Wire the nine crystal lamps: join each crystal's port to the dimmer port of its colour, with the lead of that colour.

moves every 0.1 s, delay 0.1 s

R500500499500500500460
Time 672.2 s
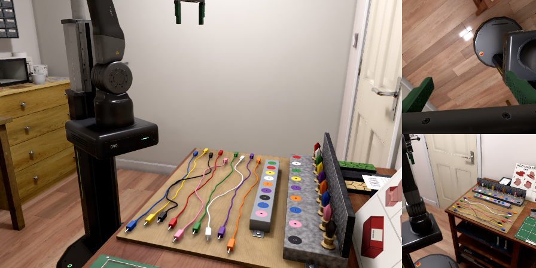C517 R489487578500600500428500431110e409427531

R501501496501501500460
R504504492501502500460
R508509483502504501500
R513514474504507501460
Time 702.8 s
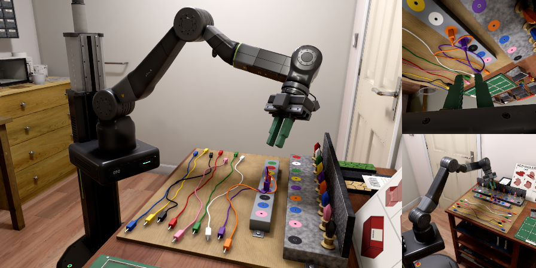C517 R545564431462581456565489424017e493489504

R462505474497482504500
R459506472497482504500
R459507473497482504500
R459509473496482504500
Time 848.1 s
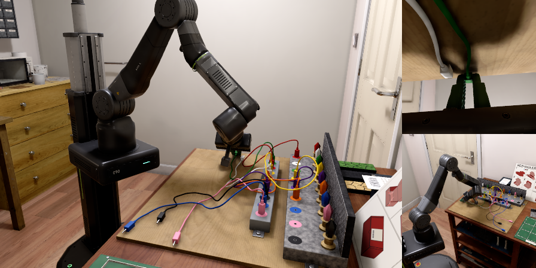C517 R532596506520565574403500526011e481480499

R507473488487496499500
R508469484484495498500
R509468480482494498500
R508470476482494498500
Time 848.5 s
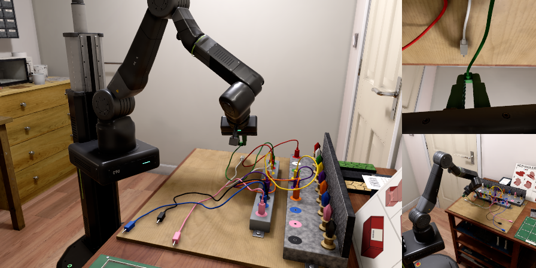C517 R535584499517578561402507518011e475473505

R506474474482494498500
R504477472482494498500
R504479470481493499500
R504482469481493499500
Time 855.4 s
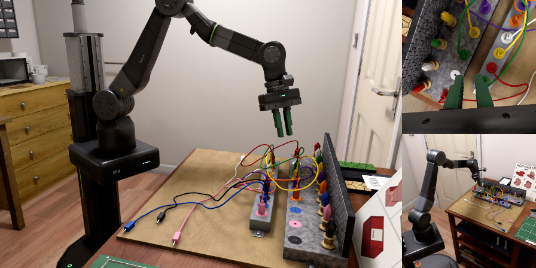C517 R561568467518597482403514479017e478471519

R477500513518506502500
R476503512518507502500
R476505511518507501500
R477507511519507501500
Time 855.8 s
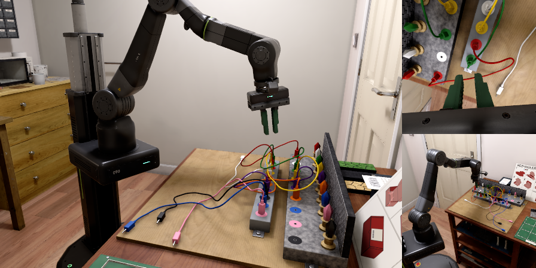C517 R551568473516598507402517493017e473469515

R478509511519507501500
R479510512518507502500
R480512512518506502500
R481514512518506501500
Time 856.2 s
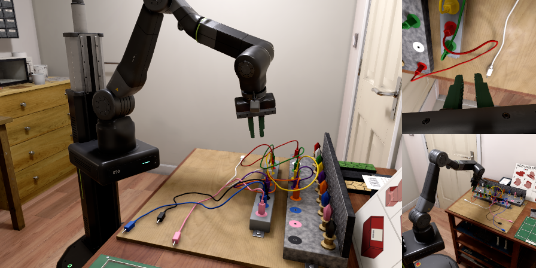C517 R542572478516593532401515508017e471469510

R483516512518507501500
R485517512518507501500
R488519511518506501500
R490520511518506501500
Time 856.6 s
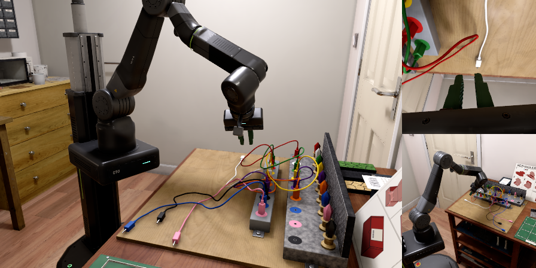C517 R536580483520582554403509521017e471472503

R492520510517506501500
R494519509515506501500
R496515507511504501500
R498510504506502500500
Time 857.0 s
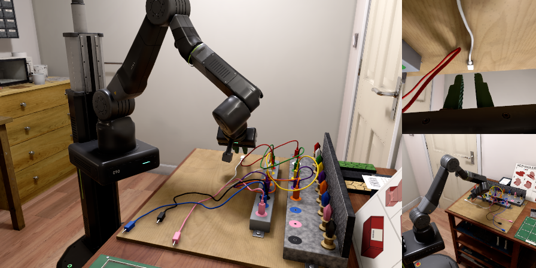C517 R533589487524567570405502531017e476479494

R498504502
hold
R499500501500500500500
hold
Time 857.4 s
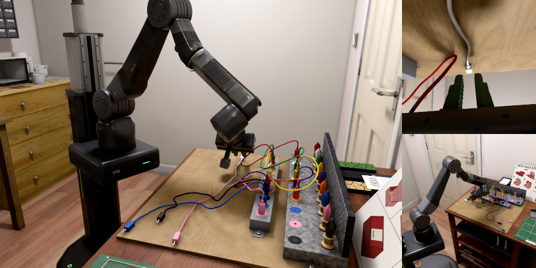C517 R533590488525564572405501532017e477481491

hold
hold
R500500502
R501503505
R502507510
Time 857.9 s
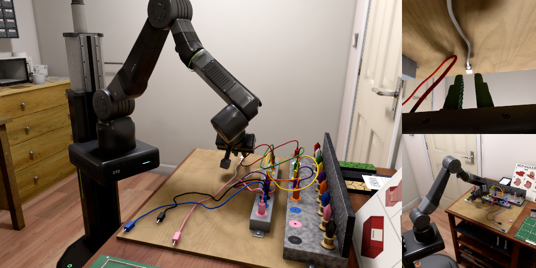C517 R533591488525564572405501532017e477481491

R504509514500499500500
R504510515
R504510514500499500500
R503507511
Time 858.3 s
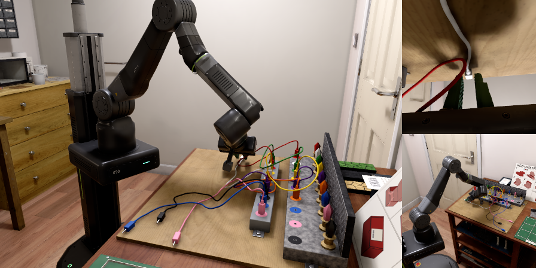C517 R535595494524564573405500531017e480483493

R502504507
hold
R499500501
R499499501500500500483
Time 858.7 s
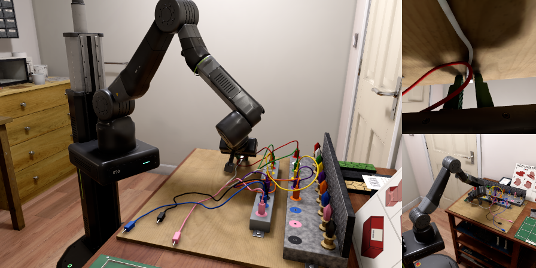C517 R536597496524564573405500531017e482484494

hold
hold
R499500500
hold
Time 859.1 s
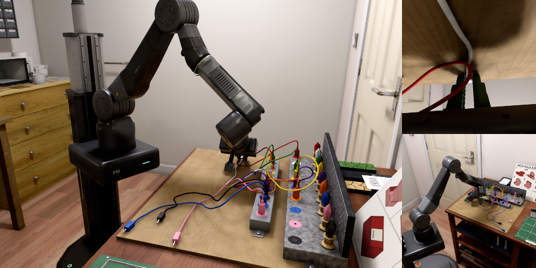C517 R536597497524564573405500531011e482484494

hold
R501495498499500500500
R503489496498499500500
R506481495493497499500
R509477494487495499500
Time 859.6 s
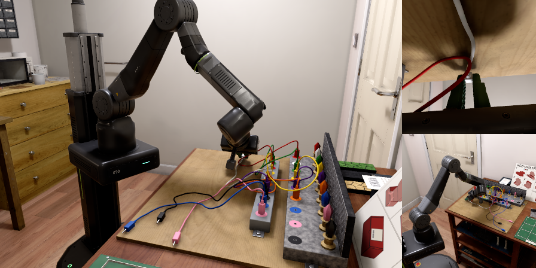C517 R537594495523566572404501529011e481483494

R511475493483494499500
R513475491482494499500
R514476490482494498500
R515478489482493498500
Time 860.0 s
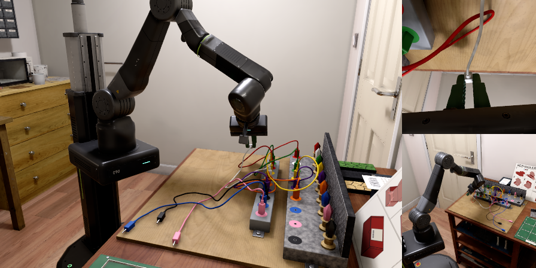C517 R542583492518582555402509519011e477475504

R516479489481493499500
R517481488481494499500
R518482488482494498500
R518484487482493498500
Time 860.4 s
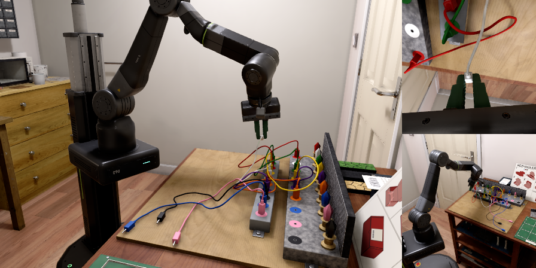C517 R550575486516594532401514506011e475471512

R519486487482493499500
R519488487482494499500
R519489487482494498500
R519490487481493498500
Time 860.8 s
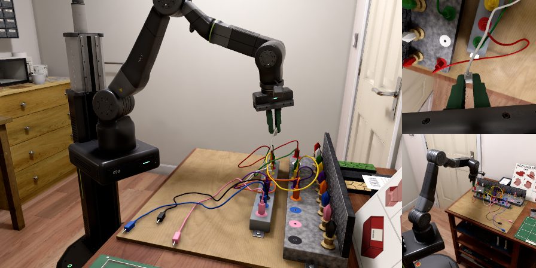C517 R559569480515599507402516492011e477471517

R519490487481493498500
R520491487482494499500
R519493487482494499500
R518498487482493498500
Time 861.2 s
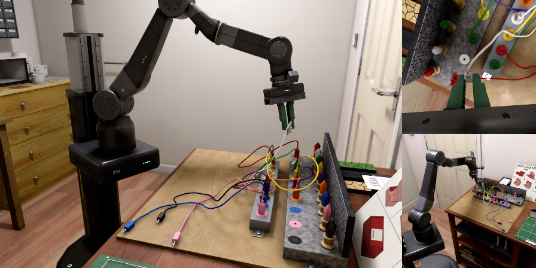C517 R568565475517597482403513478011e480472521

R514508490481493498500
R509517494481494498500
R504523499482494498500
R500525502482493499500
